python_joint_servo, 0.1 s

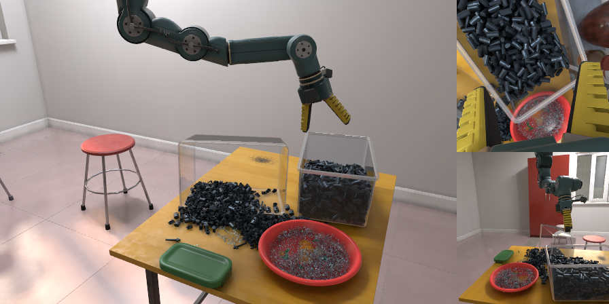R joints -26 3 57 35 -3 -73 117, 515 174 262, 35 12 -93, 94 -2 35, 92. Torso joints 353. Base. Camera 711 -838 603, -41 82 -39, 89 45 0
arm.servo_j([-0.457, 0.050, 0.991, 0.612, -0.049, -1.274, 2.036])
arm.gripper.move(0.092)
torso.move(0.353)
base.move(0.000, 0.000, 0.000)

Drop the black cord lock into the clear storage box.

arm.servo_j([-0.457, 0.036, 1.017, 0.628, -0.048, -1.308, 2.034])
